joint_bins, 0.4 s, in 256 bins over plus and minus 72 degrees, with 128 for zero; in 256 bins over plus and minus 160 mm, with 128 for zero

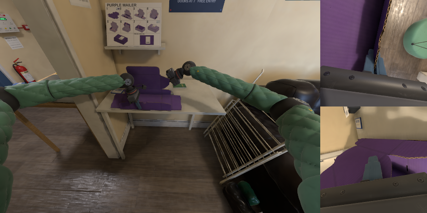R joints 79 37 -74 96 -70 50 45, 846 32 156, 9 82 -56, 11 -57 -81, 0. L joints 89 51 -94 110 96 -72 -33, 736 180 26, 0 -28 -96, -100 0 0, 3. Torso joints 529. Base. Camera 149 8 500, 78 4 -62, 5 -100 0

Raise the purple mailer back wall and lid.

125 137 132 129 135 134 119 1 129 117 127 127 126 130 139 1 127 128 128 128
